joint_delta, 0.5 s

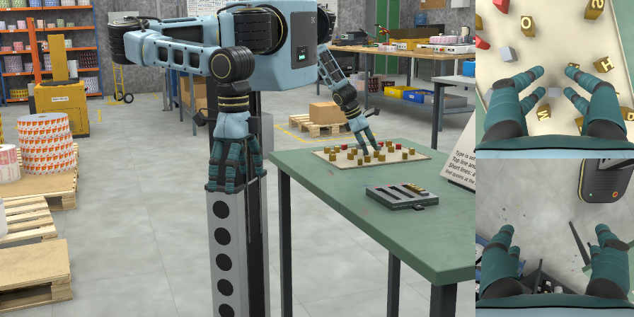R joints 91 147 -103 138 -99 82 82, 149 -481 1071, 0 0 -100, 0 100 0, 112, tips 19 -66 131, 19 66 131, -19 66 131, -19 -66 131. L joints 77 126 -140 112 24 -11 150, 158 547 895, 39 17 -91, 40 -91 0, 28, tips 19 22 131, 19 -23 131, -19 -23 131, -19 22 131. Torso joints 857. Base. Camera 627 -1361 1369, -46 85 -25, 88 46 -4

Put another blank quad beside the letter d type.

R500500500501500500501500t500500500i500500500m500500500r500500500 L501498498499501498501487t500493499i500511498m500511498r500491498 B500500500
